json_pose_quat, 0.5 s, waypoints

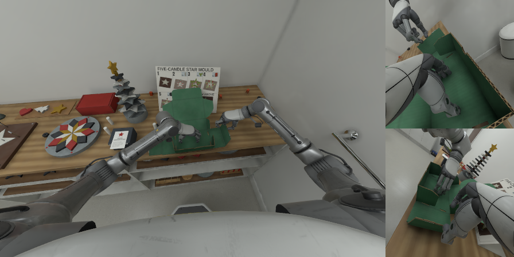R 562 -221 85, 4 19 -98, 18 96 20, 29, tips 14 19 124, 17 82 123, 6 47 80, -10 44 71. L 529 -17 17, 1 -1 -100, -10 99 -1, 82, tips 11 -1 133, 25 -99 135, 6 -100 135, -11 -102 131. Base. Head -4 53. Camera 124 -7 692, 59 -4 -80, -8 -100 0
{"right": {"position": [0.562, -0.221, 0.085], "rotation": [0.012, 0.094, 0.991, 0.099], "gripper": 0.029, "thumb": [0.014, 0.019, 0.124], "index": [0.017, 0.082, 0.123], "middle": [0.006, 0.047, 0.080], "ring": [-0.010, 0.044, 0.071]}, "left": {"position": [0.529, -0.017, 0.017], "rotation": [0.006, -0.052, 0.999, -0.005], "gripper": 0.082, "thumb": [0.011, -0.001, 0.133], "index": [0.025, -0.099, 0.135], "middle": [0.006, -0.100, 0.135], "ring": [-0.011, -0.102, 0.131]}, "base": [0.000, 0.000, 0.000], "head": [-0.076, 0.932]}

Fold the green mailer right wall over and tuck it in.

{"right": {"position": [0.557, -0.143, 0.125], "rotation": [0.011, 0.094, 0.987, 0.131], "gripper": 0.016, "thumb": [0.015, 0.028, 0.121], "index": [0.017, 0.072, 0.121], "middle": [0.007, 0.047, 0.073], "ring": [-0.010, 0.044, 0.066]}, "left": {"position": [0.528, -0.014, 0.004], "rotation": [0.002, -0.052, 0.999, 0.001], "gripper": 0.081, "thumb": [0.011, -0.003, 0.134], "index": [0.025, -0.099, 0.136], "middle": [0.006, -0.101, 0.136]}, "base": [0.000, 0.000, -0.001], "head": [-0.074, 0.931]}
